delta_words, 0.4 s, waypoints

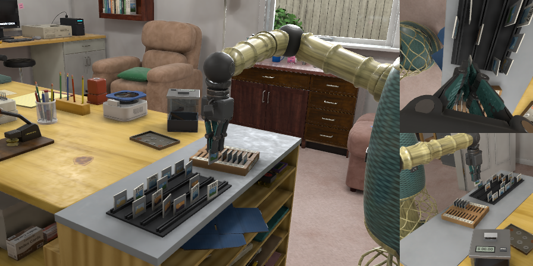R 58 422 1116, 0 100 0, -78 0 63, 2. Camera 550, 1 32 95, 100 -3 0

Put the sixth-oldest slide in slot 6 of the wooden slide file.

R right 5 up 1 away 43 cw 46 tipright 1 close 2
